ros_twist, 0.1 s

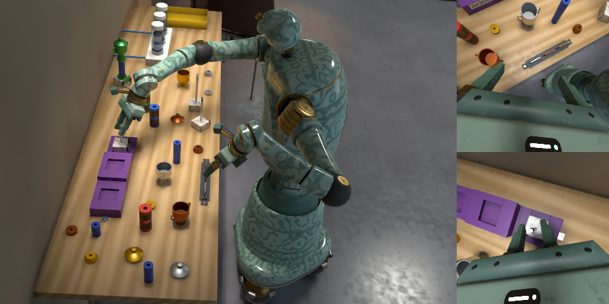R 700 75 109, 44 23 -87, 45 -89 -1, 30. L 355 348 184, 36 -34 -87, -69 -72 0, 110. Base. Camera 497 1582 1259, -10 -77 -63, -99 6 9

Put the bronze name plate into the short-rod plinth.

right_twist: {linear: {x: -0.078, y: -0.042, z: 0.152}, angular: {x: 0.00, y: 0.00, z: 0.00}}
right_gripper: {position: 0.030}
left_twist: {linear: {x: 0.000, y: 0.000, z: 0.000}, angular: {x: 0.00, y: 0.00, z: 0.00}}
left_gripper: {position: 0.110}
cmd_vel: {linear: {x: 0.000, y: 0.000}, angular: {z: 0.00}}
